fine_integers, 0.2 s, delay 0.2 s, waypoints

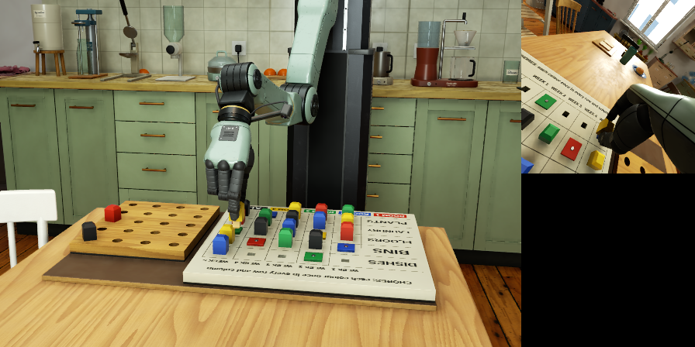R 731 -60 119, 0 1 -100, 100 5 1, 9, tips 19 37 148, 21 76 150, 8 54 76, -13 52 67. Camera 1775 248 463, -94 -23 -25, -24 97 1
73063,-5972,11854,-21611,-22790,-122,881,1905,3731,14848,2070,7607,14976,836,5437,7573,-1338,5219,6693

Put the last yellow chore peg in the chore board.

74596,-2782,8036,-21588,-22920,-243,0,2027,5222,14387,2260,6158,14505,831,5356,7636,-1337,5227,6696
